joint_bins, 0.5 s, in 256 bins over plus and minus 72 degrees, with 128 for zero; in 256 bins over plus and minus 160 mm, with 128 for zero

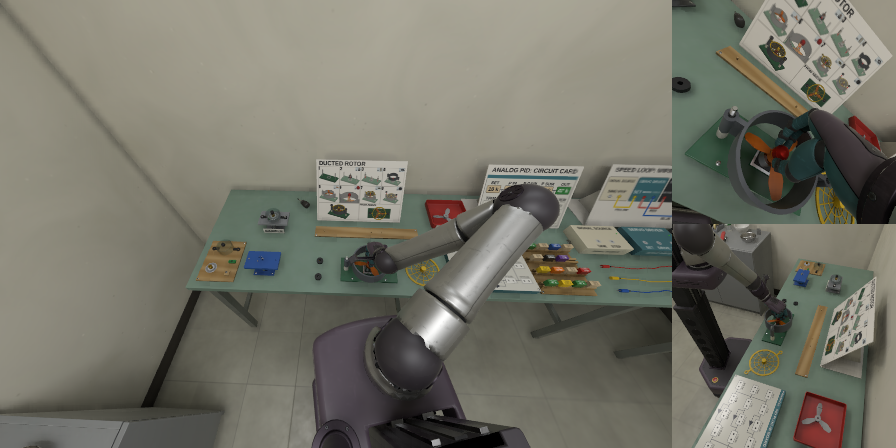R joints 57 67 40 130 18 -45 -56, 428 -74 86, 1 1 -100, 99 -17 0, 17, tips 15 28 125, 24 58 125, 6 61 124, -10 43 56, -22 41 51. Torso joints 837. Base. Head -10 52. Camera 15 139 896, 61 -11 -79, -17 -99 0

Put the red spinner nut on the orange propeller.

111 145 150 107 197 73 177 4 128 129 127 128 128 128 128 128 128 128 128 128 128 128 128 127 128 128 128 128 128
